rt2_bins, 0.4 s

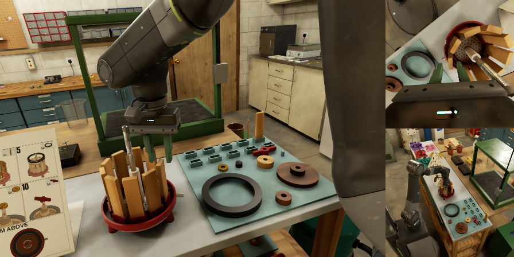R 484 228 183, 0 0 -100, 44 90 0, 34. Base. Camera -14 273 471, 88 -24 -41, -29 -96 -7

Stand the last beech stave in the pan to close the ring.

0 157 77 136 128 128 97 177 128 128 128
